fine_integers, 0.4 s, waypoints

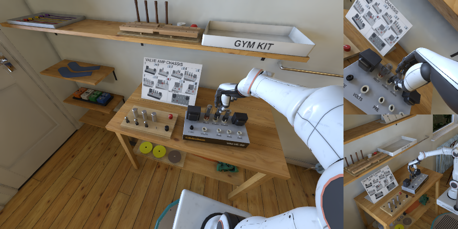R 594 98 176, 3 1 -100, 94 33 4, 19, tips 21 46 176, 34 85 178, 9 87 177, -15 61 79, -31 60 72. Base. Head 19 47. Camera 16 182 680, 64 22 -73, 32 -95 0
59395,9762,17562,18088,25390,405,1933,2112,4562,17620,3450,8543,17815,861,8707,17750,-1453,6111,7928,-3143,5970,7187,0,0,0,3294,8240

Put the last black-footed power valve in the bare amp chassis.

59545,9857,17103,18627,25040,518,465,2503,6881,16911,3121,7050,17315,794,7705,17346,-1479,6145,7888,-3109,6009,7202,8,0,0,3278,8235
